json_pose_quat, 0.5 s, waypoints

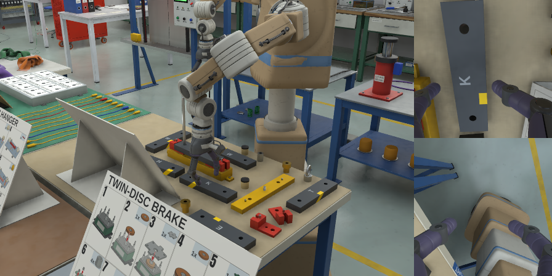R 302 -348 948, 0 0 -100, -92 -40 0, 65, tips 0 -41 145, 0 40 146. L 277 382 847, -1 0 -100, 63 78 0, 65, tips 0 19 146, 0 -63 147. Base. Camera 203 1570 1510, 5 -91 -40, -100 -5 -1
{"right": {"position": [0.302, -0.348, 0.948], "rotation": [0.002, -0.837, 0.548, -0.001], "gripper": 0.065, "thumb": [0.000, -0.041, 0.145], "index": [0.000, 0.040, 0.146]}, "left": {"position": [0.277, 0.382, 0.847], "rotation": [0.003, -0.334, -0.943, 0.000], "gripper": 0.065, "thumb": [0.000, 0.019, 0.146], "index": [0.000, -0.063, 0.147]}, "base": [0.000, 0.000, 0.000]}

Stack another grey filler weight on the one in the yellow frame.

{"right": {"gripper": 0.066, "thumb": [0.000, -0.042, 0.145]}, "left": {"position": [0.278, 0.382, 0.817], "rotation": [0.000, -0.330, -0.944, -0.001], "thumb": [0.000, 0.020, 0.146]}}
